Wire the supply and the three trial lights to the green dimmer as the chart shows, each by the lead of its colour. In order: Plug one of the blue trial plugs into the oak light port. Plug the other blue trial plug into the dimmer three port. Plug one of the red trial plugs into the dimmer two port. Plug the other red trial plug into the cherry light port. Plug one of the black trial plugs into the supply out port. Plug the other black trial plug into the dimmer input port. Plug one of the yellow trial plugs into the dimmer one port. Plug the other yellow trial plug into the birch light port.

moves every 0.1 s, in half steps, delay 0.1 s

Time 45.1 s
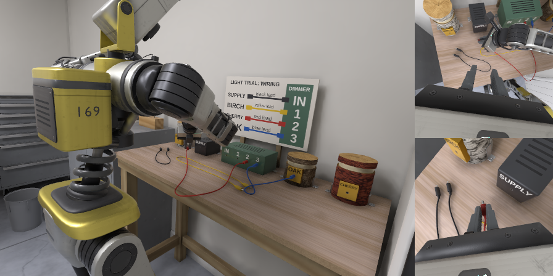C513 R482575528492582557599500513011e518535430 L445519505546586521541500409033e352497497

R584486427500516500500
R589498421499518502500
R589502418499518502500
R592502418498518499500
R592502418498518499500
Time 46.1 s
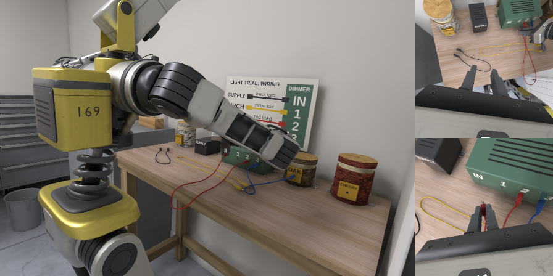C513 R529572485511582557598500481011e551538386 L445519504546586521541500409033e352498497

R591502419500516500500
R591500419500518500500
R589500418499518502500
R589500418499518502500
R589502418500518500500
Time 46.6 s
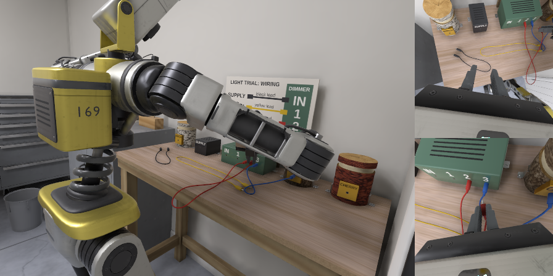C513 R554572463519582554594501465011e555532360 L445519504546586521541500409033e352498497

R588502420498516499500
R591500419498516499500
R591500419500518500500
R589500418500518500500
R589498418500518500500
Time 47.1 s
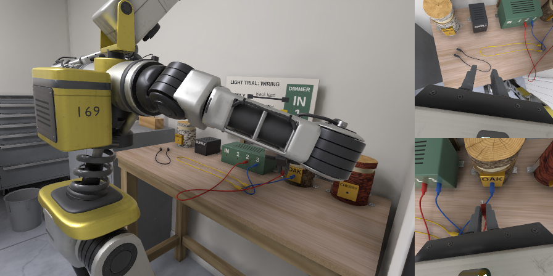C513 R578573441528582550587501451011e552522340 L445519504546586521541500409033e352498497

R589500418500518500500
R591502419498518499500
R591504425498518499500
R589510436500516500500
R579524467500512500500
